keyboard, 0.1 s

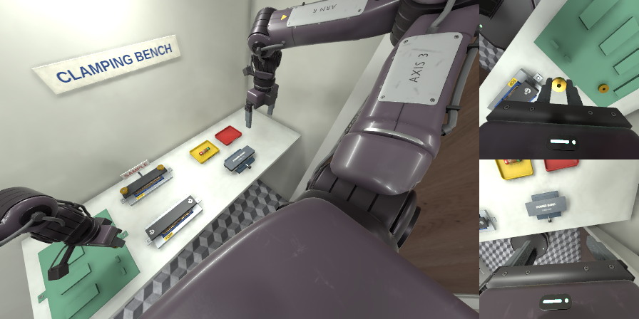R 79 382 513, 0 100 0, 74 0 67, 110. L -402 574 112, 0 100 0, -100 0 5, 27. Base. Camera 660, 0 78 63, 100 0 0

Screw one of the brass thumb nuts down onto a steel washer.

L> d18 f1 w11 q10 x27
